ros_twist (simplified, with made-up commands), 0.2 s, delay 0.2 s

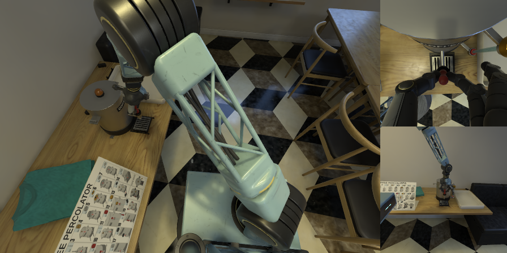R 534 554 182, 5 23 -97, 99 -16 2, 10, tips 0 -18 174, 30 95 176, 0 15 176, -30 95 176. Base. Camera 7 209 924, 50 4 -86, 8 -100 0

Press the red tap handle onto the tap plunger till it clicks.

twist: {linear: {x: 0.000, y: 0.000, z: -0.002}, angular: {x: 0.00, y: 0.00, z: 0.00}}
gripper: {position: 0.020}
thumb: {thumb_x: 0.000, thumb_y: -0.031, thumb_z: 0.003}
index: {index_x: 0.000, index_y: 0.019, index_z: -0.010}
middle: {middle_x: 0.000, middle_y: 0.032, middle_z: 0.003}
ring: {ring_x: 0.000, ring_y: 0.019, ring_z: -0.010}
cmd_vel: {linear: {x: 0.000, y: 0.000}, angular: {z: 0.00}}
